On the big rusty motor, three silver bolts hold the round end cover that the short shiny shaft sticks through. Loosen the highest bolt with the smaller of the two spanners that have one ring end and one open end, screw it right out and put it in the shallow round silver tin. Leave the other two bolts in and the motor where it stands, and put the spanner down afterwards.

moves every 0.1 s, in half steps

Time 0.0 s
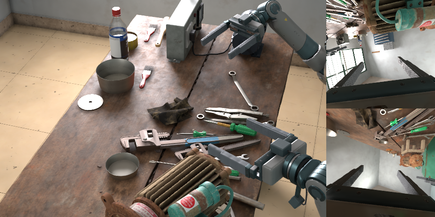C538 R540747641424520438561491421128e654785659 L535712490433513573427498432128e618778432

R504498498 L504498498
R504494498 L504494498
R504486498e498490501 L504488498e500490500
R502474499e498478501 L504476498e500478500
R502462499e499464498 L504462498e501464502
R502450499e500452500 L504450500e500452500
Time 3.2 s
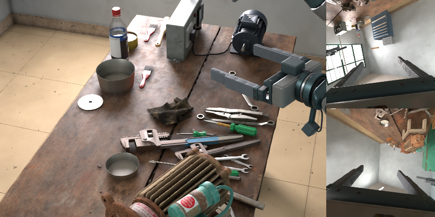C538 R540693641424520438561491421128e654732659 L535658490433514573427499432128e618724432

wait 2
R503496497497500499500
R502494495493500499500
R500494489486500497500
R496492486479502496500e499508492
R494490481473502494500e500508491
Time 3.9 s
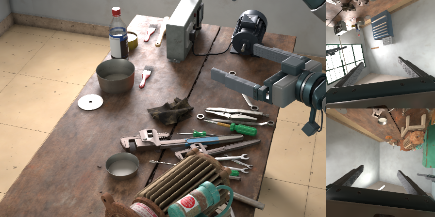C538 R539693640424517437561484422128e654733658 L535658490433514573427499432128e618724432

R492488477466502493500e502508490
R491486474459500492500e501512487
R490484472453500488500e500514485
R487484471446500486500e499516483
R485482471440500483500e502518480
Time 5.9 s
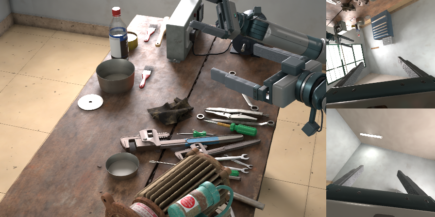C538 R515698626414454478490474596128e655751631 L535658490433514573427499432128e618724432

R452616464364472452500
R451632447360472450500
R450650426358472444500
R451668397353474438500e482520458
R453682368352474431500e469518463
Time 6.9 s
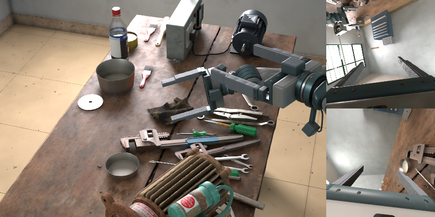C538 R497762582405523479525596489128e643759617 L535658490433514573427499432128e618724432

R521596369458466438500e424492540
R532582379466464441500e423488542
R543570388472464445500e423486542
R552558399476462445500e424482540
R560548408479464448500e427480538
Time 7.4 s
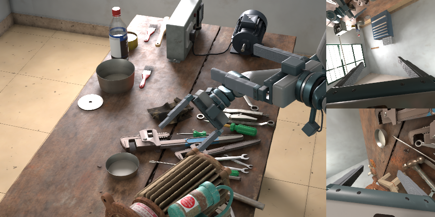C538 R504780556430550449567571477128e629757623 L535658490433514573427499432128e618724432

R567538418480464450500e430480535
R572528429484466453500
R575520441484466454500
R575512452488466457500
R573506462489468459500e444476527
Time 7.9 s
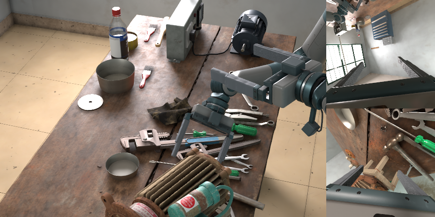C538 R519787540465561429591540489128e617753629 L535658490433514573427499432128e618724432

R570498470490470463500e448476525
R567494478492474466500e453478523
R563490484492476471500e459480520
R558488488492478473500e463484516
R551486493493480475500e464484513
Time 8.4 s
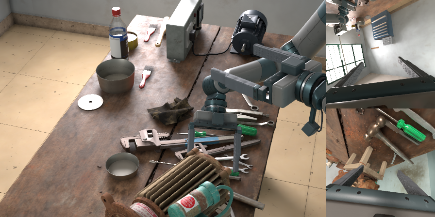C538 R533787535495561421599516506128e608749634 L535658490433514573427499432128e618724432

R546486495495482478500e469486509
R540486498496486482500e474488509
R532488499497488484500e478490505
R528488499497490488500e482492504
R520490500498492490500e486494502
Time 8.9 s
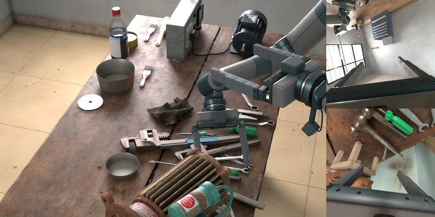C538 R540785535511558420599502516128e604746636 L535658490433514573427499432128e618724432

Re489496500
R508496499
hold
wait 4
R504496498
hold
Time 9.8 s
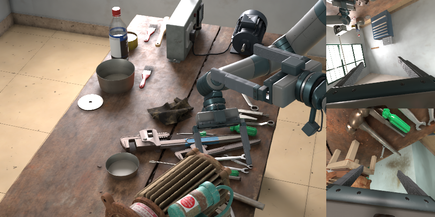C538 R542784535514558419598500518128e603746636 L535658490433514573427499432128e618724432

hold
R504498500
hold
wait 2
R506534480500500500460
R508572464500500500460
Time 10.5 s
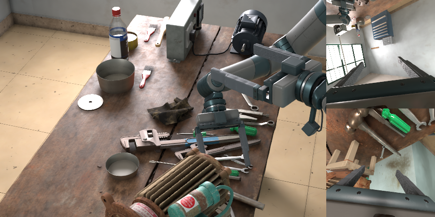C538 R542787533515557419598500518102e603746636 L535658490433514573427498432128e618724432

R512596451500500500460
R510592452500500500460
R510570463500500500460
R507546475501500502486
R505524487
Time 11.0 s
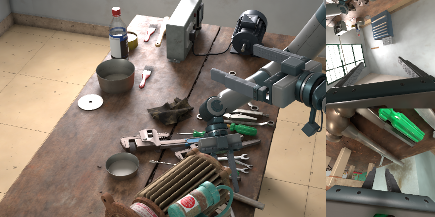C538 R544803525515557419598500518034e605752626 L534658490433514573427499432128e618724432

R504510494
R503504497
hold
hold
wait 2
R505512487
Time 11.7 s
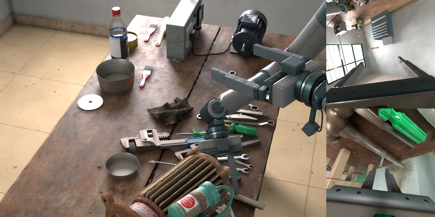C538 R544804525515557419598500518034e605752625 L535658490433514573427499432128e618724432

R508528473
R512542462
R511544460
R510538472
R507530482
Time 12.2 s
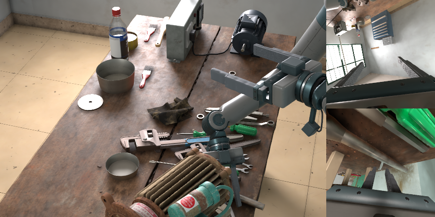C538 R545812518515557419598500518034e605755618 L535658490433514573427499432128e618724432

R503522492
R503518497
R502510499
hold
hold
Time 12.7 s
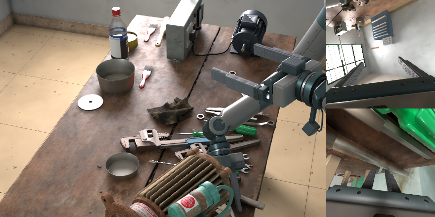C538 R546815517515557419598500518034e605755616 L535658490433514573427498432128e618724432

R503504501502500499466
hold
hold
R504504498
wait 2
R507470501
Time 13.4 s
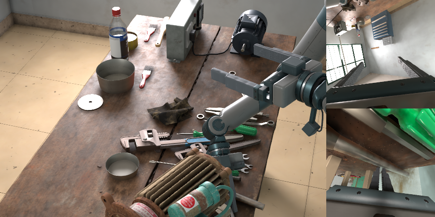C538 R545815517515557419598500518009e605755616 L535658490433514573427499432128e618724432

R509438507
R507408510
R505400515499498503500
R499410518496492511500
R492420521496484521500
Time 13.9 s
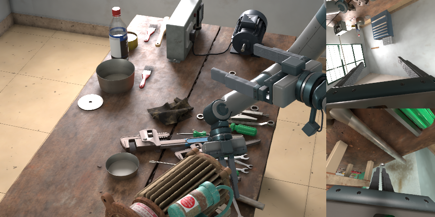C538 R546799520514558420598502519009e605752624 L535658490433513573427498432128e618724432

R482432523497478532500
R476438526496476537500
R473442527497474538500
R472442530497474538500
R472442530497472538500
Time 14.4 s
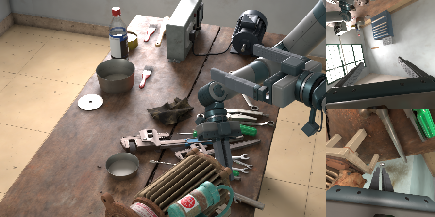C538 R541786525513560421590526535009e599747631 L534658490433514573427499432128e618724432

R472442530497472538500
R471442528498472540500
R471442528498474540500
R473442529495474539500
R473442529495474539500
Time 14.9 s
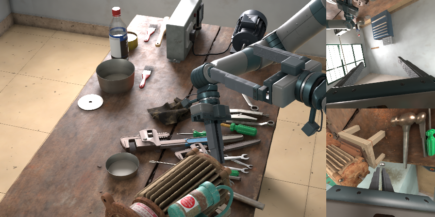C538 R534775532511562422570550550009e593741638 L534658490433514573427499432128e618724432

R473442529495472539500
R471440528498474540500
R471440528498474540500
R471442528498474540500
R472442525497472538500e472476512
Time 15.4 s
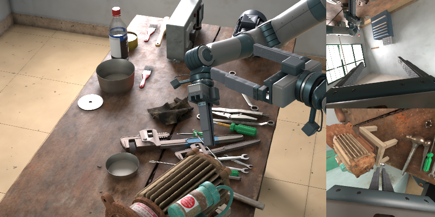C538 R528763538508563423542568560009e588734643 L534658490433514573427499432128e618724432

R473442523497472538500
R472440516497474538500
R472440510498474540500
R473442503498474540500
R472442497498474540500
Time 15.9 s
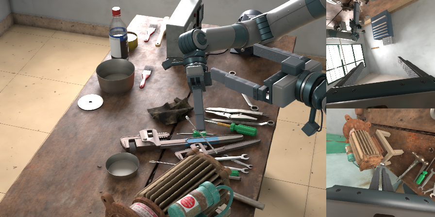C538 R521751541505563423509577563009e582729645 L535658490433514573427499432128e618724432

R474444490498474540500
R473442483495474539500
R475444478497474538500
R476442475497474538500
R475442474498474540500
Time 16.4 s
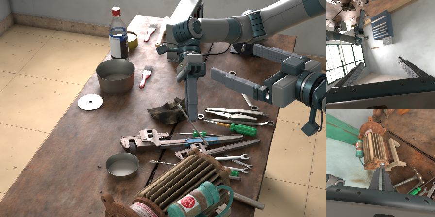C538 R515739538502563422475576560009e574726643 L534658490433514573427499432128e618724432

R475444472498474540500
R477452473496476537500
R479462472498480529500
R484480474
R490494476500494509500
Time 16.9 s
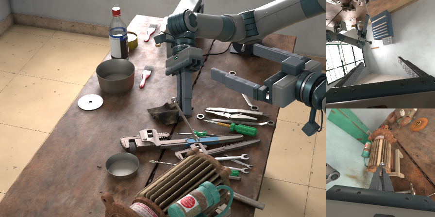C538 R510731533500561421449568553009e567723638 L535658490433514573427499432128e618724432

R495502483
R499504487
R501502493
hold
R504500498
